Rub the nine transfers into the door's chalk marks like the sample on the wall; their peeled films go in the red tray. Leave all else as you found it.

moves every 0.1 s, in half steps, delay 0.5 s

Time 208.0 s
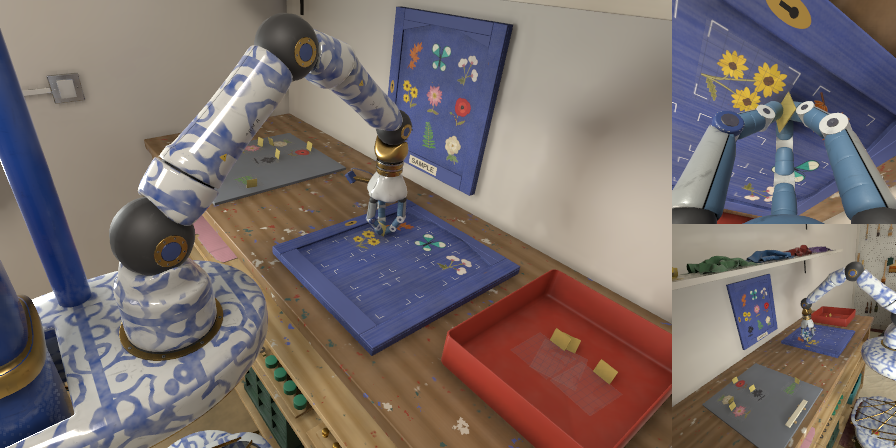C532 R532644470501600500581500559003t500489647i507505648m493505648e481538424

R492498493523500471500
R491498491523500471500t500519488
R490500490521500470500
R490498490521500470500
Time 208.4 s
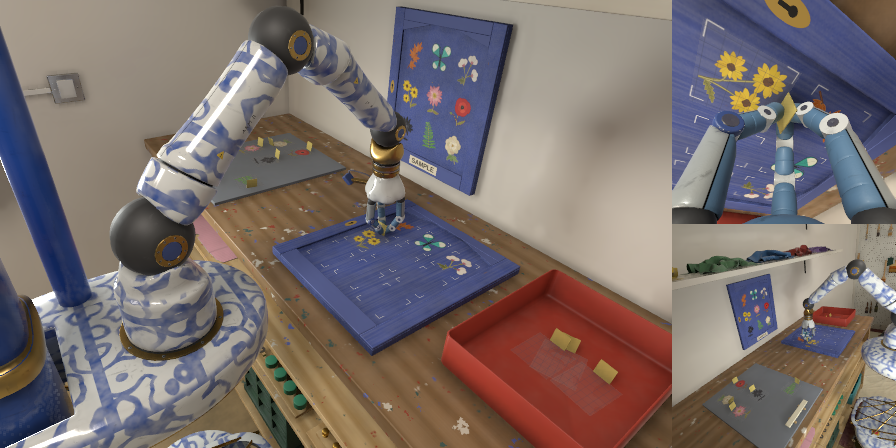C532 R532644470513599509580484558000t500493646i505504646m495505646e477533421

R490498490521500470500
R490498490521500470500
R491498491521500470500
R492500489520500472500
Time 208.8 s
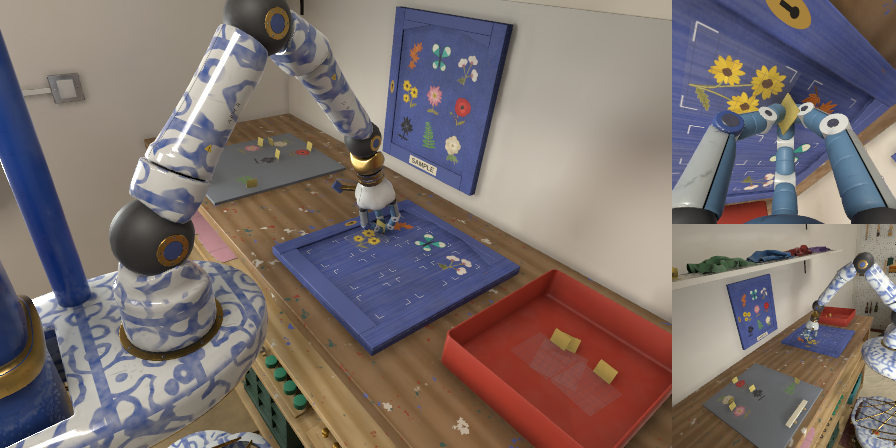C532 R530643469533591524574460554000t500493645i505505646m495505646e469527418

R495502493512500482500
R498502495
hold
hold
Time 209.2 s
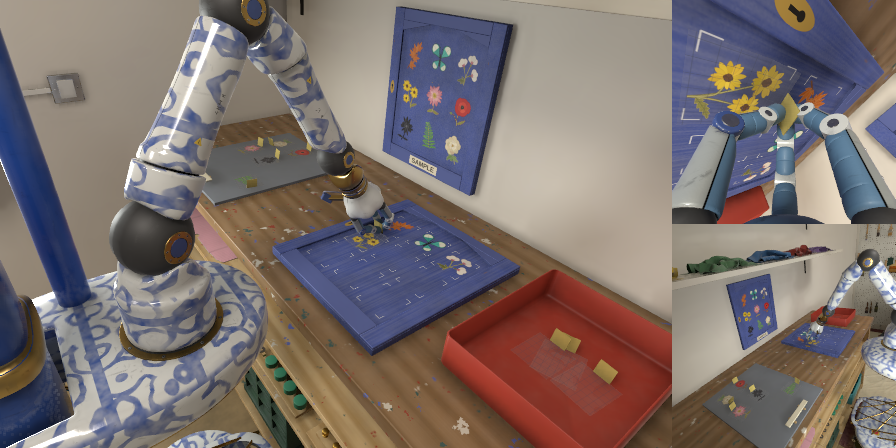C532 R529642468548580535565440548000t500494645i505505646m495505646e462525421

hold
Rt500510495i486491491m513491492
Rt500499500i499500500m501500500
Ri501500500m499500500
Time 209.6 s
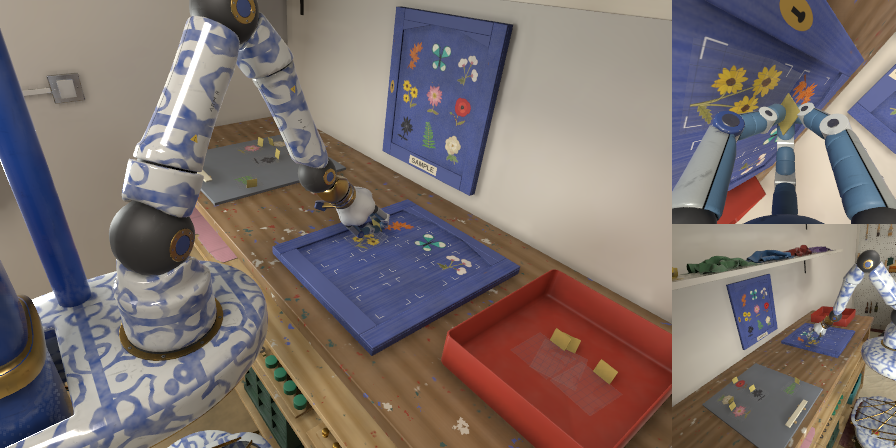C532 R528641468556572541558431543000t500494645i505505646m495505646e460526423

Rt500498499i501500499m499500499
Rt500498500i501500499m499500499
Rt500497500i502500499m498500499
Rt500496500i503501499m497501499
Rt500496500
Ri502501500
hold
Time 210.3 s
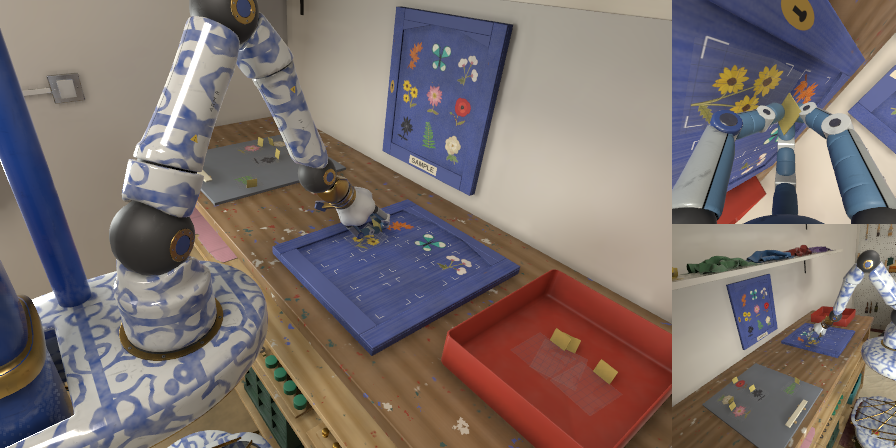C532 R528642468556572541558431543004t500491645i507507647m493507647e460526423

hold
hold
R502500496t500491501i508503500m493503501
R501496494t500482501i513506500m488505501
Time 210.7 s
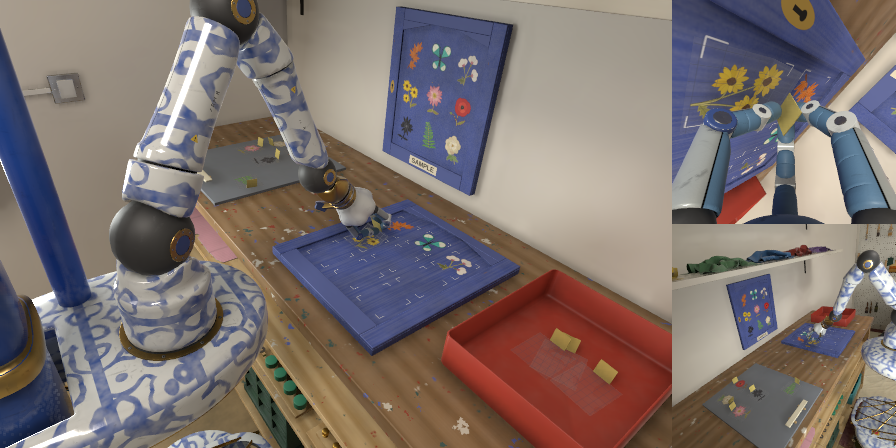C532 R528642468556572541558431543010t500487645i510508646m490508646e460526423

R500494488498498504500t500482501i515507500m486506501
R501494482495496509500t500490500
R503494479491488513500t500497500m494503500
R502494480490482515500t500501500m497501500
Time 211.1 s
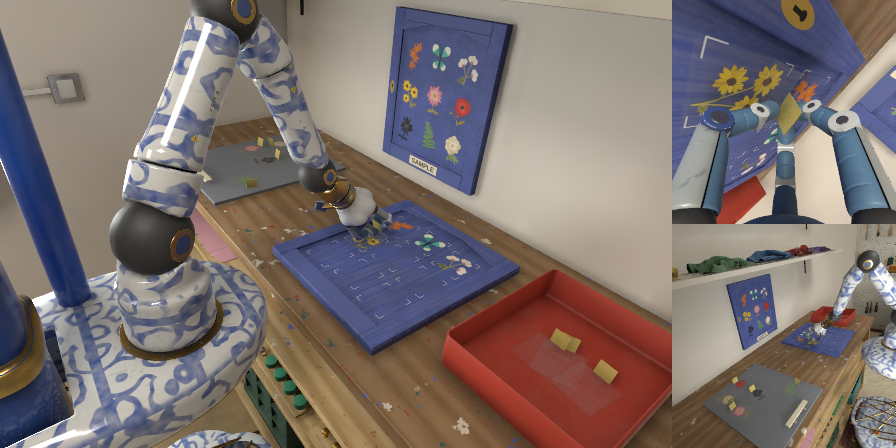C532 R528642468556572541558431543011t500486645i510508646m490509646e460526423

R501494482487478516500
R500496484487478516500
R501496485485476515500
R501494487485472515500
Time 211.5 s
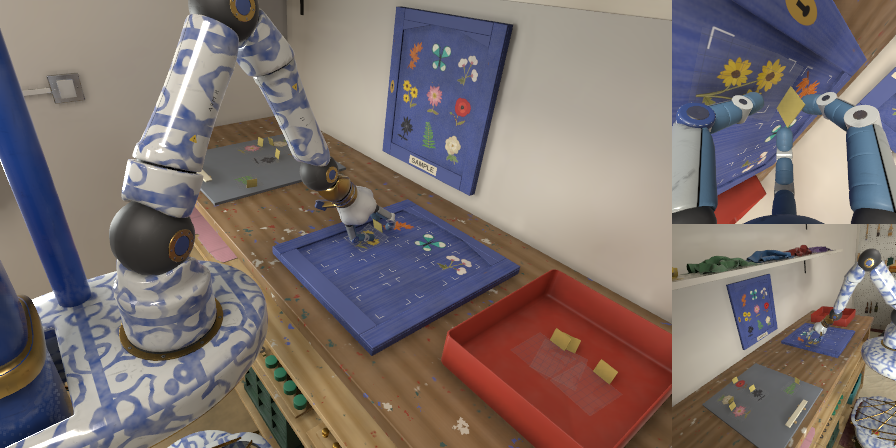C532 R528640465552575540559434546043t500469646i525515646m476514647e462523417

R500494488484470512500
R499494490486470513500
R497500494490470518500
R498502495498472520500
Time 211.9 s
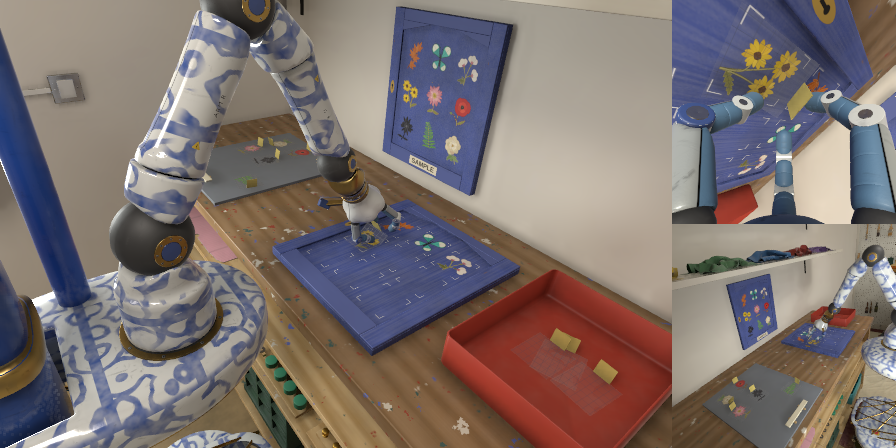C532 R528640462536585538557448563044t500470646i526515646m474515647e472521404

R499502497502482513500
hold
hold
hold
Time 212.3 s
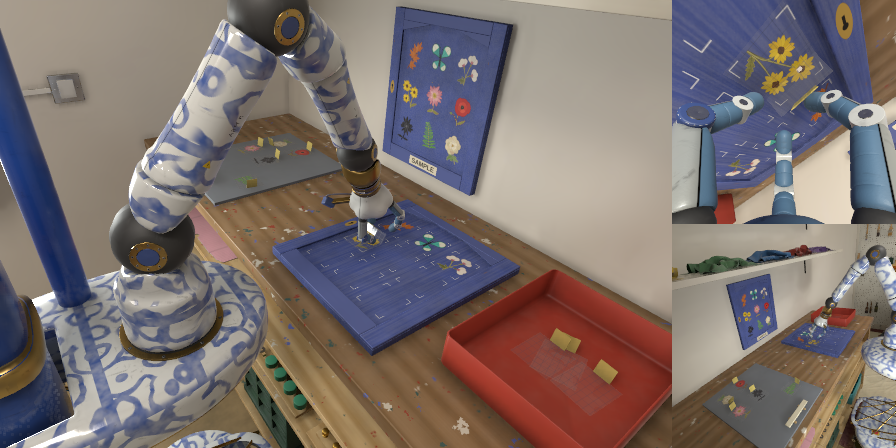C532 R527639460519592534547461579044t500470646i526515646m474515647e485525388

hold
hold
R496504498500488509500
R495506497499476518500
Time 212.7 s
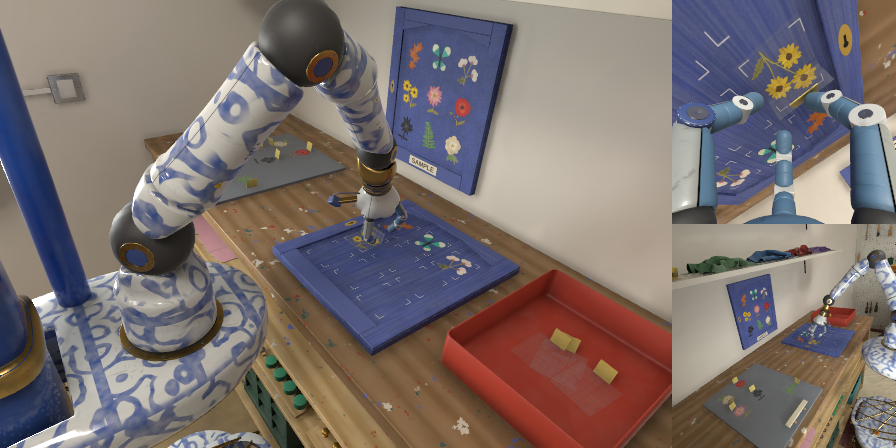C532 R527639460511593536542462582044t500470646i526515646m474515647e490529382

R499506497503472524500
R498508499503474527500
R497508501504474530500
R498510504503474529500
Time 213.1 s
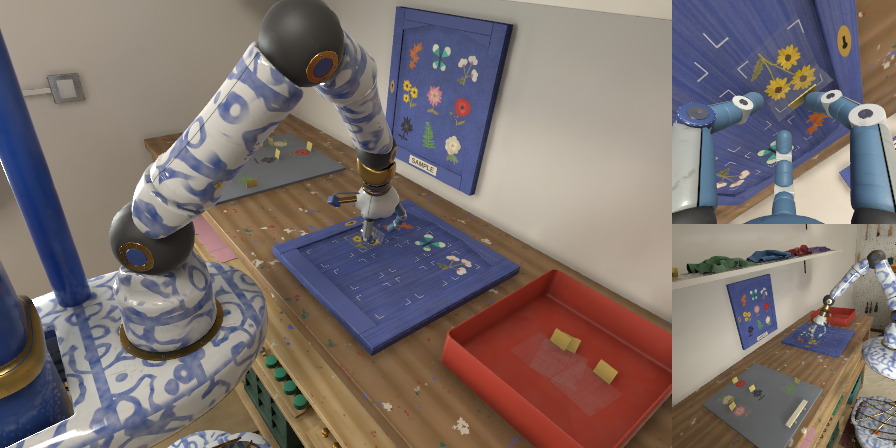C532 R526639460506593536539465585044t500470646i526515646m474515647e492530381

R497508505502476526500
R495508509502480522500
R494506511501480519500
R494506511498480517500
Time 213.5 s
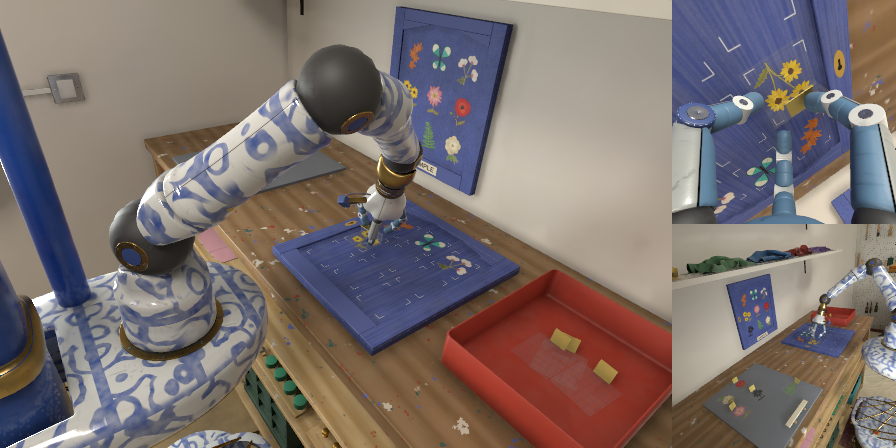C532 R525641460483592537530469590044t500470646i526515646m474515647e504544373

R493506512492478502500
R491504513487476486500
R490504510485480473500
R494504503484486471500
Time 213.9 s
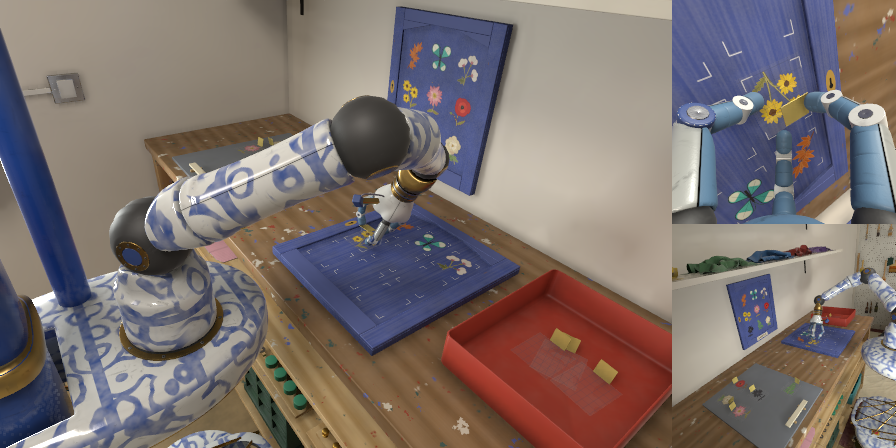C532 R524642462463587533520473594044t500470646i526515646m474515647e512556374

R498506499486490472500
R497506501486492472500
R496506500487492470500
R494506499487492470500
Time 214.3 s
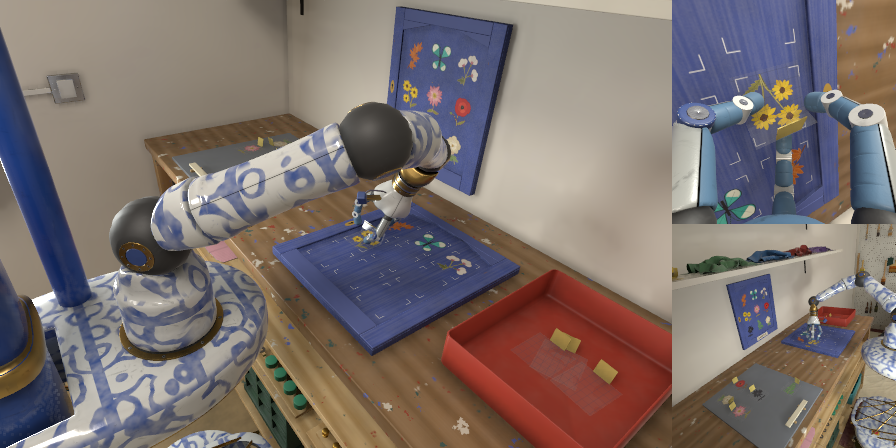C532 R522643464464591520504480598044t500470646i526515646m474515647e512555383

R494508499487494470500
R496508500488496473500
R496504500493496483500
R496502498497498494500
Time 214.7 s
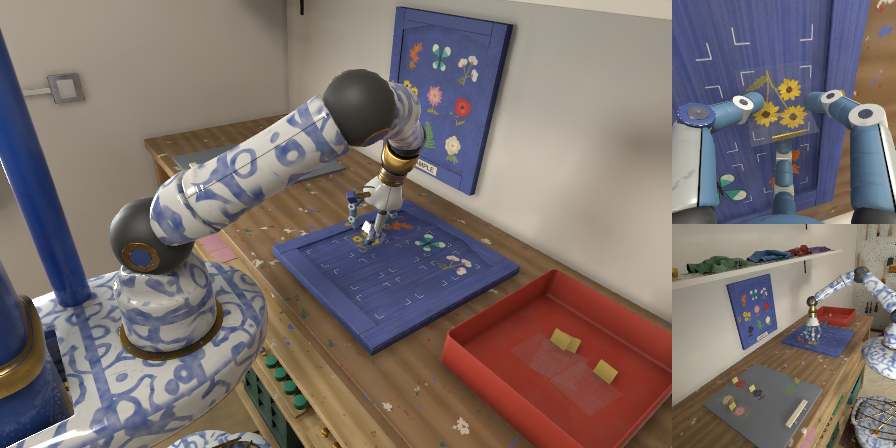C532 R522644464482598508494491599044t500470646i526515646m474515647e506547390

R499500497
hold
Rt500502500i498499500m503499500
R502504496500502500500t500504500i496498500m505497500
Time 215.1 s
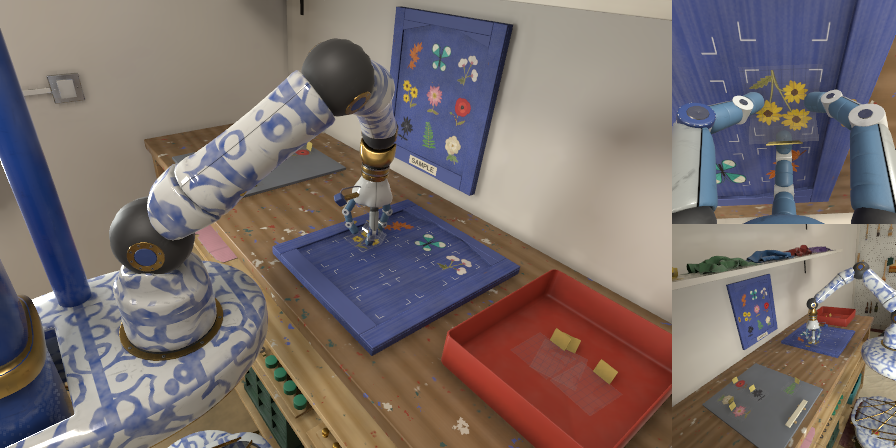C532 R522645464500600500489500599044t500470646i526515646m474515647e500541397

R504506497500504500500
R504504500500504500500t500504501i496498501m505497500
R504502500500506500500t500504501i496497501m505497500
R504502500t500504500i496497500m505497500
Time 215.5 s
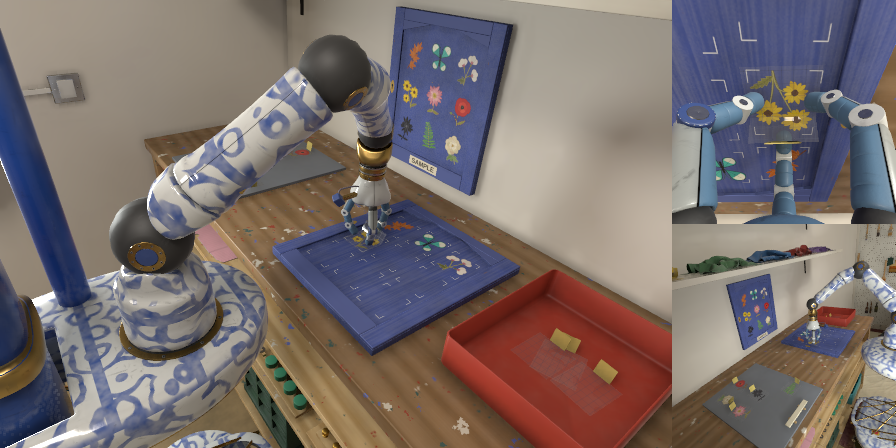C532 R522645464500600500489500599044t500470646i526515646m474515647e500541398

R504502500502506501500t500506500i495496500m505497500
R504500502t500506500i494497500m505497500
R505500503501506498500t500505500i495497500m505497500
R505500503t500505500i494497500m505497500
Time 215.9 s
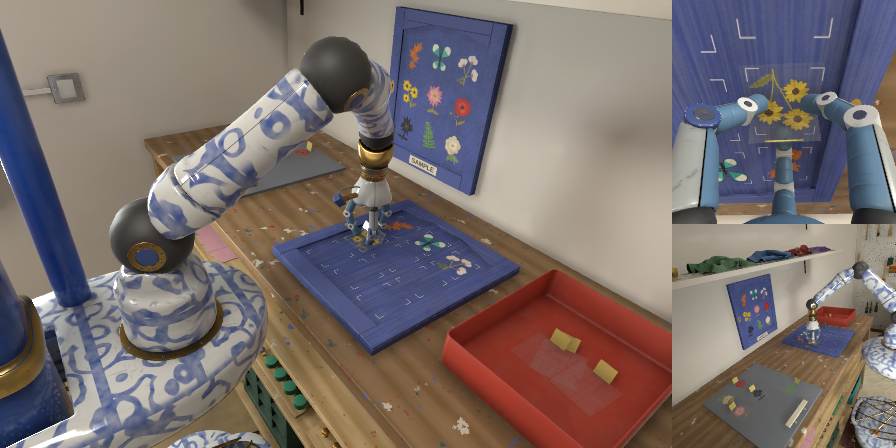C532 R523645465500600499493501600031t500476647i521512647m481511647e500542398

R504500500500504500500t500505500i494497500m505497500
R503502499t500505500i494497500m505497500
R502502501500502500500t500505500i494497499m505497499
R504502502t500505500i494497499m506497499
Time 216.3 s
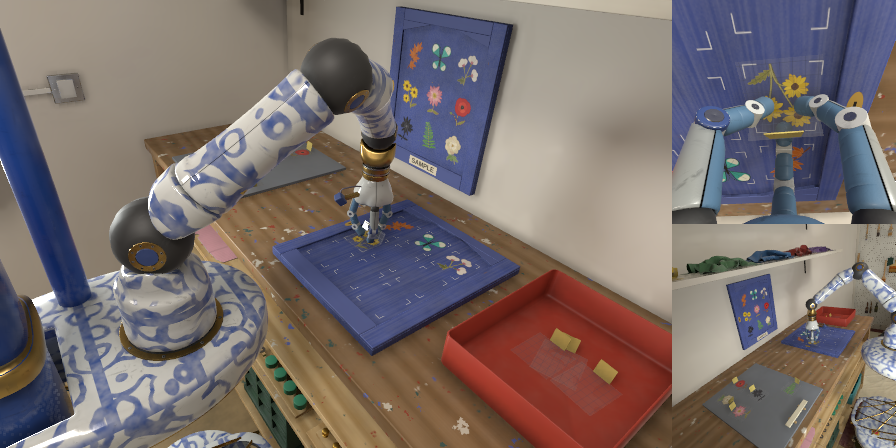C532 R524645466500600500496500600019t500482647i516509647m486508647e500542399

Rt500505500i493497499m501499499
Rt500504498i494498497m505497497
Rt500510493i486493490m516490489
Rt500517489i478488482m525485481
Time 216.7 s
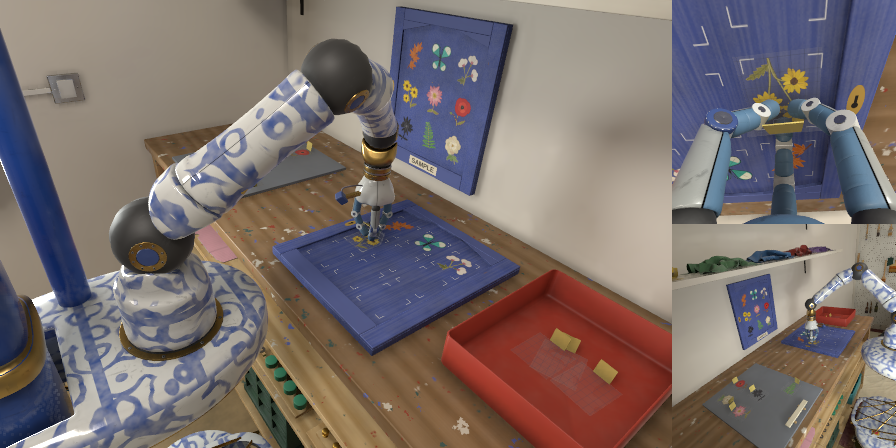C532 R525645466500600500498500600007t500488647i511505648m491505647e500542399

R499500497t500518488i475487480m527484478
Rt500517490
Ri476489482m526486479
hold
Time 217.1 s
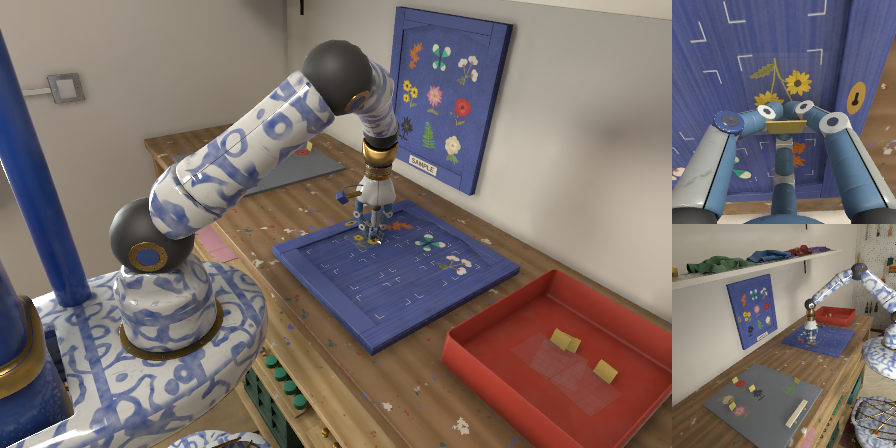C532 R525645466501600500498500600000t500492646i506503646m492505647e501543400

Ri476490482
hold
hold
R499502497500496500500
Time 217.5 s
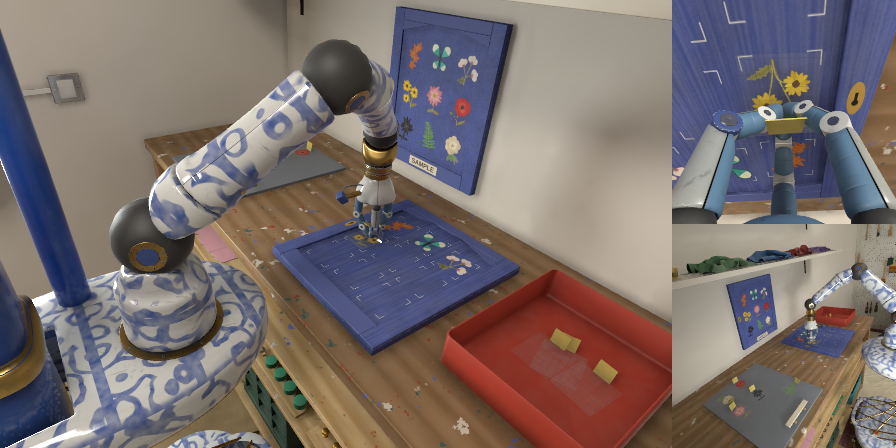C532 R525645466501600500498500600000t500493645i506501645m493504646e501543400

R496502498499492502500i475490482
R498502499495494509500m527486479
R501504503490496515500t500516490m526486479
R505506503481498522500i475491482
R505508503477500526500m527486478
R507510504475500529500t500517489i476488481m525485480
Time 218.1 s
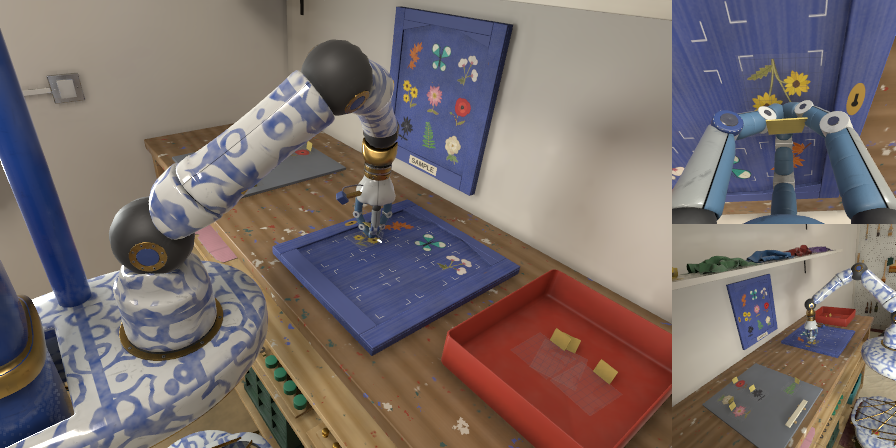C532 R525645466500600499495501600000t500493645i506502645m493504646e501543400

R505508503476500528500
R503508499484500516500
R499506497494500506500
hold
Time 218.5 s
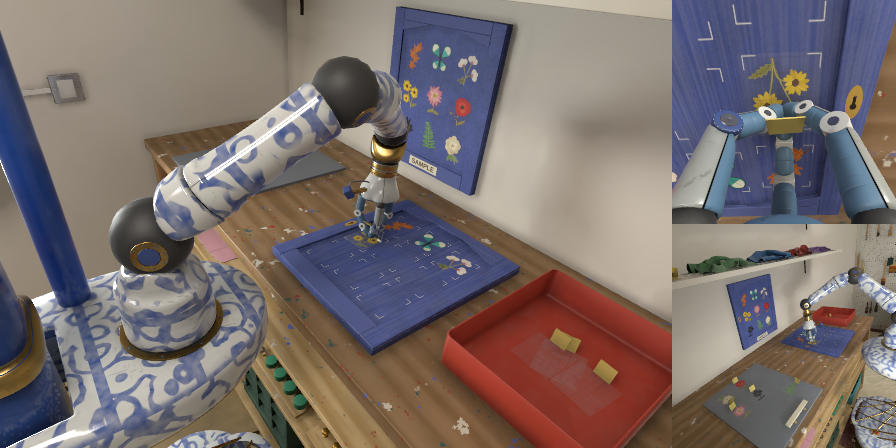C532 R525646467483598485493514599000t500493645i506501645m494504646e505552406

hold
hold
hold
hold
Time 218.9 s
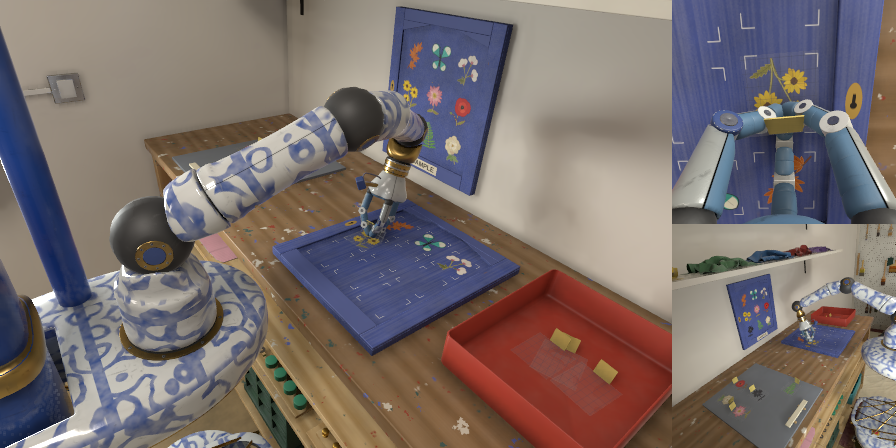C532 R526646467473593477491521597000t500493645i506501645m494504645e507561413

hold
hold
R499508497500498500500
R499508497500490500500
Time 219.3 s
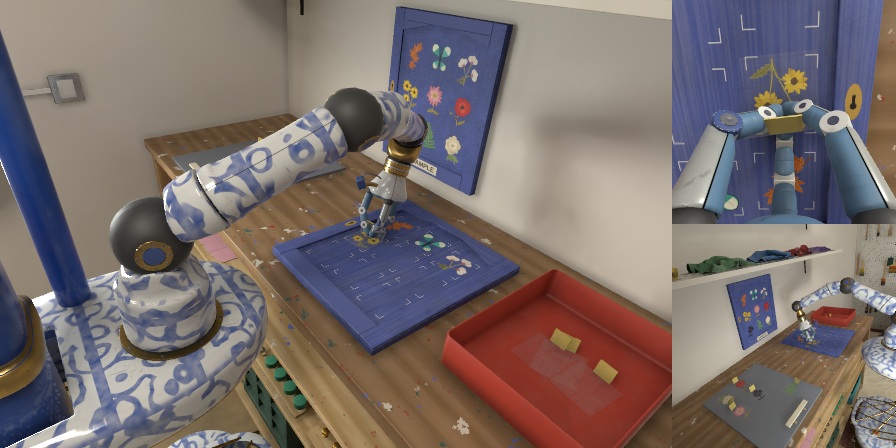C532 R526646467473593477491521597000t500493645i507501645m494504645e507561413

R500508496500482500500e500504504
R500508496499478497500e500504504
R500508496499480497500e497500505
R499508497500480500500m523485481
R499508497500482500500i475489481
R500508496500488500500
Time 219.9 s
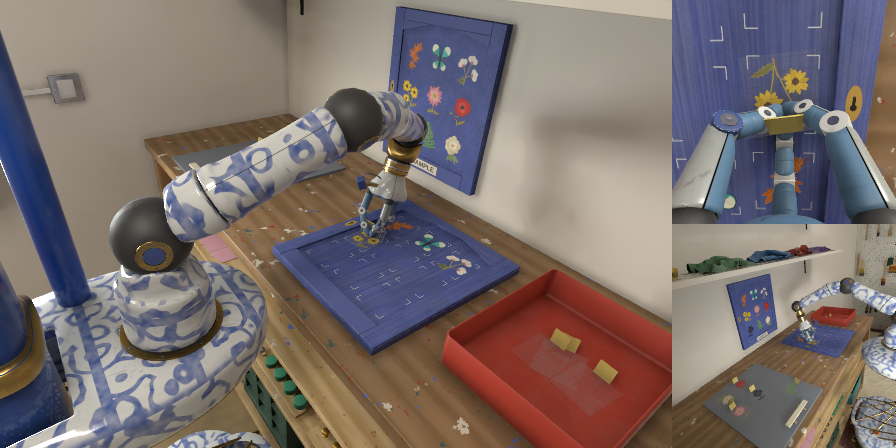C532 R526646467474593475485521596000t500493645i507501645m494504645e507562413

hold
hold
R498502495
R497494494
